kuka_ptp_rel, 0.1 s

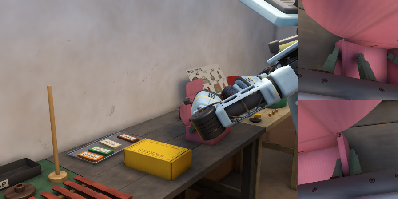R joints 83 36 -90 103 36 -70 74, 536 -144 22, 49 3 -87, 5 -100 0, 9. L joints 73 32 -73 107 38 -68 70, 522 64 68, 48 -30 -83, -11 -95 28, 43. Torso joints 459. Base. Camera -174 1370 572, 58 -78 -24, -81 -59 -2

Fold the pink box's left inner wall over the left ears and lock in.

R: GRIP(6.3)
L: PTP_REL {A1 0.53, A2 -2.93, A3 -1.66, A4 -2.21, A5 -1.96, A6 -4.91, A7 1.71}
L: GRIP(39.9)
